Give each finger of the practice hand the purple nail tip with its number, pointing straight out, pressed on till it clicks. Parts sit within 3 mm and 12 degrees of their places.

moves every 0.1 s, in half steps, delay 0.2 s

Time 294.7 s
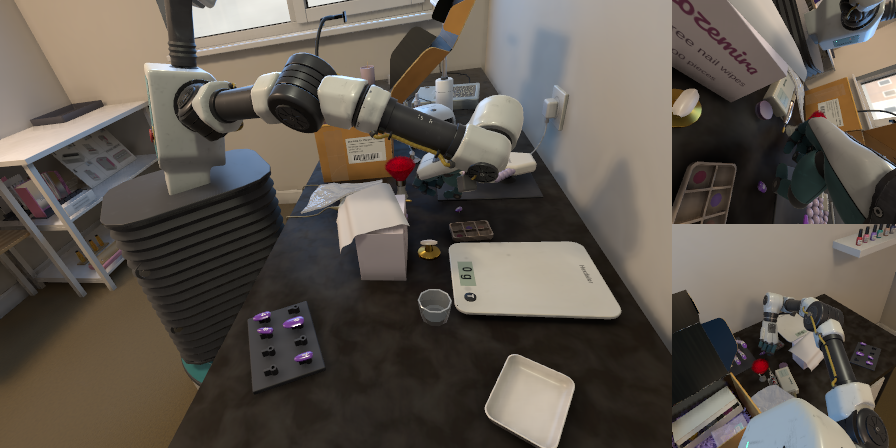C533 R541599421518593533413499550007t517531607i518563608m507543574r490540566l479539559e482532406

R485486506489486507500
R489490505492492503500
hold
hold
hold
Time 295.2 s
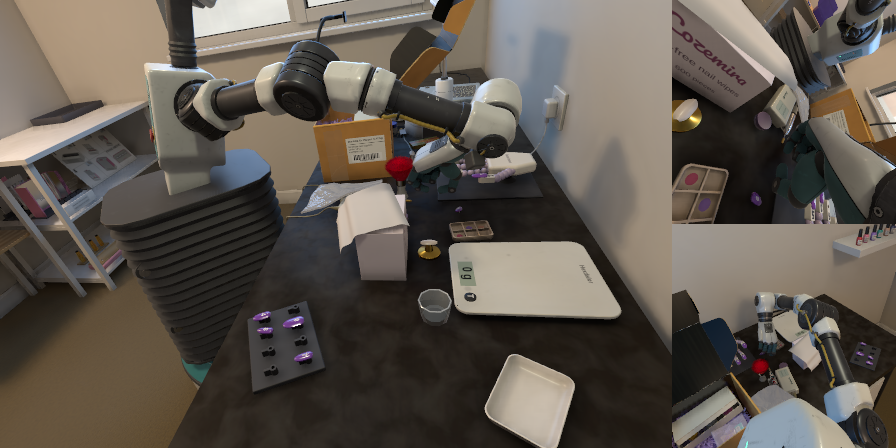C533 R538597422510596526408499540007t517531607i518563608m507543574r490540566l479539559e484529410

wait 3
R494496503500480500500
R490496501498460500500
R490496503496446500500
R492496501496444498500
R494498501496442498500
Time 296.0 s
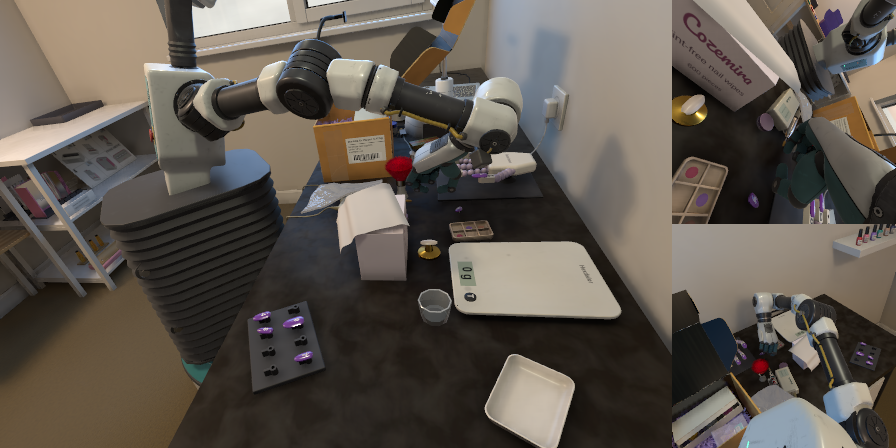C533 R538598422506596526404499527007t517531607i518563608m507543574r490540566l479539559e486529412

R494498499496440498500
R496498498496434498500
R500500496498430496500
R505500493497428494500
R509502491497424494500
